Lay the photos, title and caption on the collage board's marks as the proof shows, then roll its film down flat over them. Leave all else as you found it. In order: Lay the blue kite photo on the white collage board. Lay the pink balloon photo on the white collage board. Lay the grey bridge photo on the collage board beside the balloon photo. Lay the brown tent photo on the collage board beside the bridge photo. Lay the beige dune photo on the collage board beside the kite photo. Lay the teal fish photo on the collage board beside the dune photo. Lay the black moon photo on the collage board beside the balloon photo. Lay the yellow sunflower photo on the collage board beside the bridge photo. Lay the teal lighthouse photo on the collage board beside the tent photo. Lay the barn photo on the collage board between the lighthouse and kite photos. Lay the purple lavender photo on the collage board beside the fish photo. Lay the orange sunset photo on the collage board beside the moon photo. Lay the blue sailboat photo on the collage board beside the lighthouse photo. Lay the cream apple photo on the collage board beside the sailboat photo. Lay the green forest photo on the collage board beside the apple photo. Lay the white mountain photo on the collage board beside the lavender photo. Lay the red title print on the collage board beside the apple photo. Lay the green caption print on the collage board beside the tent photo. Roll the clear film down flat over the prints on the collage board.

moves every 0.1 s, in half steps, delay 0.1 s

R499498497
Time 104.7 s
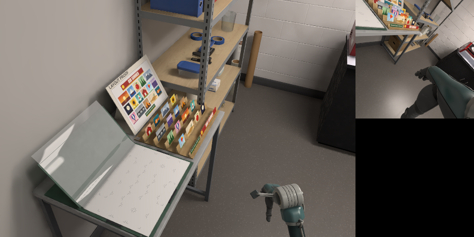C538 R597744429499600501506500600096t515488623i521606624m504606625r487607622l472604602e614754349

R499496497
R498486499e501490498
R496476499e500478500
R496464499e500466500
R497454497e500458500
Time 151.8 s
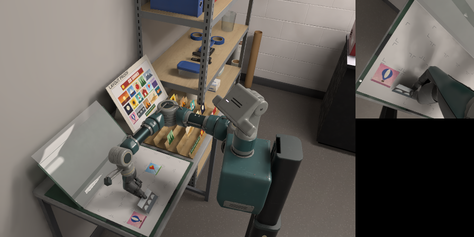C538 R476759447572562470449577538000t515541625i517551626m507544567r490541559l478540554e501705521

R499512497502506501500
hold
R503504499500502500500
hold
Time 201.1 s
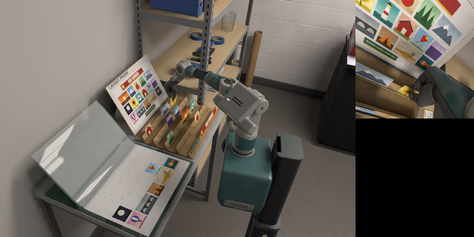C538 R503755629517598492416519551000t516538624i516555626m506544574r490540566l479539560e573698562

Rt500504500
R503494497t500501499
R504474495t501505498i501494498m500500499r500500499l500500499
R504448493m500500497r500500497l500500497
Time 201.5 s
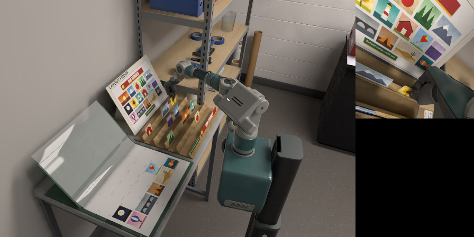C538 R503754629517598492416519551000t515540624i516552626m506544574r490540566l479539560e574698562

R505420485t501506498i501494498
R502406473m500500497r500500497
R491428443497500495500m500500497r500500497l500500498
R480464412495500490500m500500497l500500498
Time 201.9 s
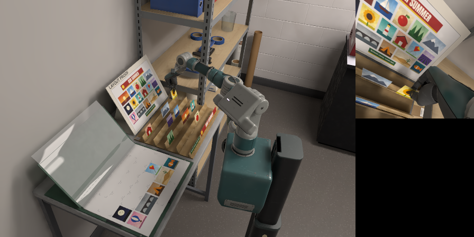C538 R503739625517598493416518552000t515540624i517552626m506544571r490540563l479539557e576696562

R471490394495500488500m500500497r500501498l500501498
R471498390495500488500
R471502388493500489500
R471502388493500489500m500500499r499501498l500500499
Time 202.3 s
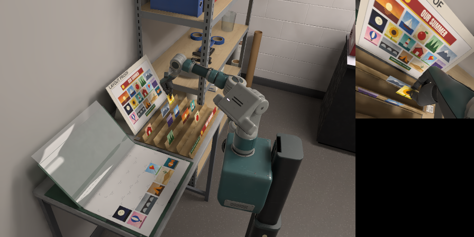C538 R497737601526596489418528551000t515540624i517552626m506544567r491541560l478540555e580696562

R471502390493500489500
R469500389494500487500
R471500390494500487500
R471500388495500488500
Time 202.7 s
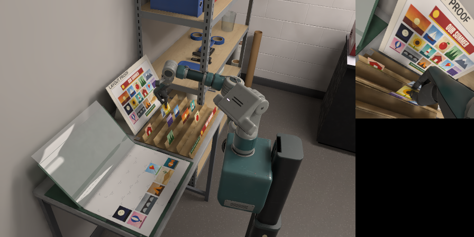C538 R492737582533593486421535550000t515540624i517552626m506544567r490542559l478540554e577696562

R473502388495500488500
R471502388493500489500
R471500390493500489500
R471500390495500488500
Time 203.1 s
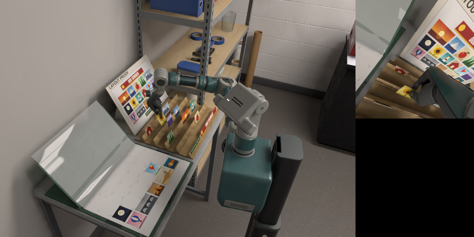C538 R486737559540590482424543549000t515540624i517552626m506544567r490542559l478540554e569697562

R471502390495500488500
R471504388494500487500
R473506388494500487500
R472508390495500488500
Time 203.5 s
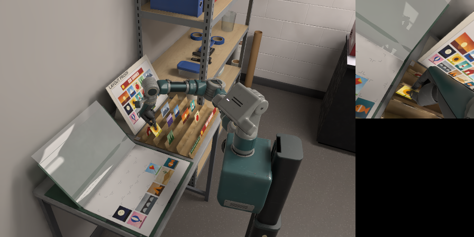C538 R480738536548585479428551547000t515540624i517552626m506544567r490542559l478540554e555698560

R474512391495500490500
R474514391495500490500
R474514391495500488500
R473516388495500488500
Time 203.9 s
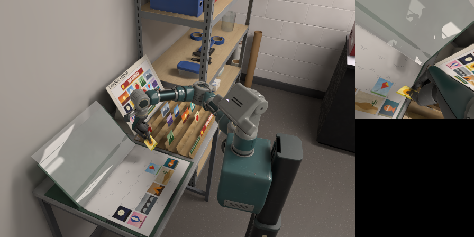C538 R474741511555580476433559545000t515540624i517552626m506544567r490542559l478540554e535701553

R473516388495500490500
R474516391493500489500
R474516391493500489500
R474518391495500490500e429444446
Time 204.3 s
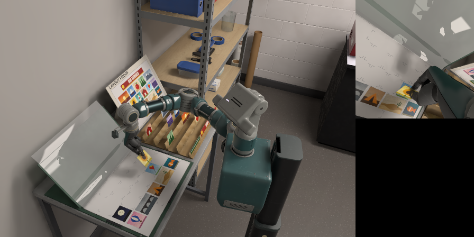C538 R468744488562574473438567542000t515540624i517552626m506544567r490542559l478540554e519705542

R474516391495500490500e431436440
R473512395497502491500e434470430
R474518391495502490500
R474520393495502490500
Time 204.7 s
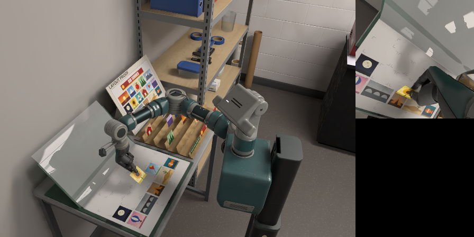C538 R464747469567569472443572540000t515540624i517552626m506544567r490542559l478540554e508697532

R479526403495500490500
R483536421496500492500
R491542451
R495544475
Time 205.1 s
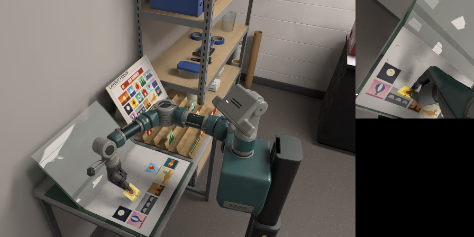C538 R459753450572563470449577538000t515540624i517552626m506544567r490542559l478540554e497702516

R500528494500500500500
hold
R501500498
hold
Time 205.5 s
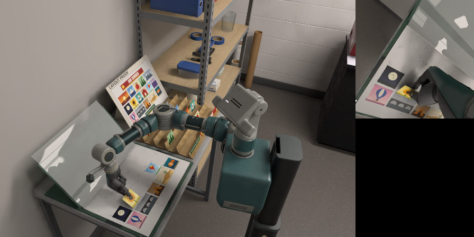C538 R459758449572563469449577538000t515540624i517552626m506544567r490542559l478540554e496705514

R501500498
R500506500499500502500
R499512504497498501500
R499512502
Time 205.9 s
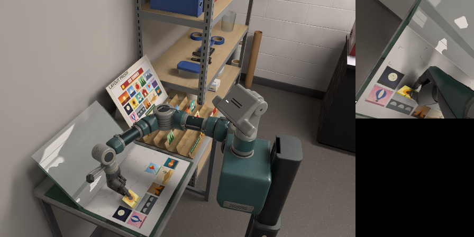C538 R458760449572563469448577537000t515540624i517552626m506544567r490542559l478540554e497706514

R500508500
hold
R503502497
hold
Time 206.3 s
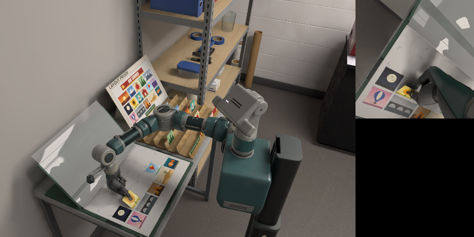C538 R458761450572563469448577536000t515540624i517552626m506544567r490542559l478540554e497706514

hold
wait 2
R500500500
hold
hold
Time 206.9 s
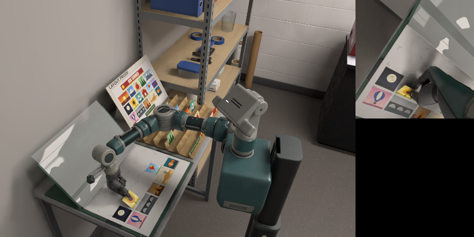C538 R458761450572563469448577537000t515540624i517552626m506544567r490542559l478540554e497706514

R503500499
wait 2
Rt500503499i500497499
Rt500499500i500499500
Ri500501500
Rt500498500i500502500
Rt500498500i500503500
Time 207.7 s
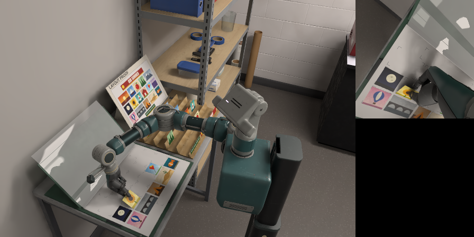C538 R458761450572563469448577537000t515539624i516552626m506544566r490542559l478540554e497707514

Rt500497500i499503500
Rt500492500i498510500m500500502r500500502l500500502
Ri499509500r500498503
Rm500500502r501498504
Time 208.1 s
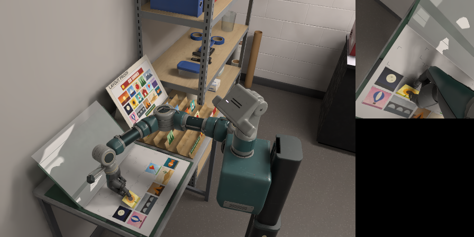C538 R458761450572563469448577537003t515534624i516558626m506544568r490541560l478540555e497707514

Rm500500502r500498503l500500502
Rm500500502r500500502
Rm500500502r500501503l501499503
R481490506504500508500m500500502r500500502l501500502e497482497
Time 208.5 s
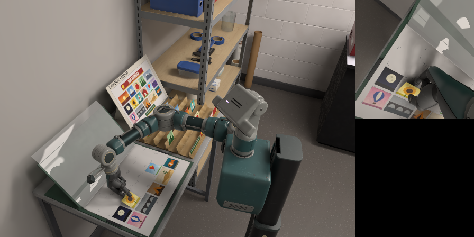C538 R458761450572563469448577537009t515530624i515563626m506544570r490540564l478540557e497707514

R446476525510500520500m500500502r500500502
R445450539512500527500m500500502r500500501l500500501
R485424546511500525500m500500502
R526422561508500520500m500500502
